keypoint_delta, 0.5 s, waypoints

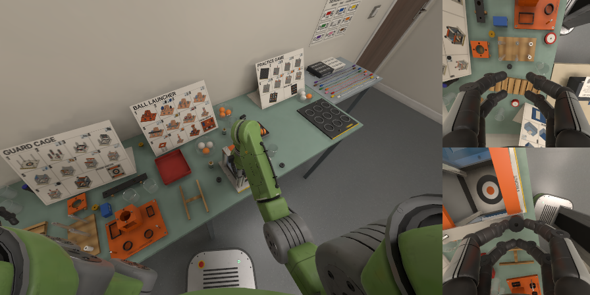R 78 660 349, 0 100 -1, 32 -1 -95, 20, tips 18 -18 146, 18 19 147, -18 5 142, -18 -6 142. L -627 547 87, 1 100 0, 52 0 -86, 30, tips 18 23 146, 18 -23 147, -18 -23 147, -18 23 146. Base. Camera 831, 0 81 58, 100 0 0

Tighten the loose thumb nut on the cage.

R505500519532499479468499522t500513495i500481492m500494497r500506497 L500500500502500496498500504t500500500i500500500m500501500r500500500 B500500500
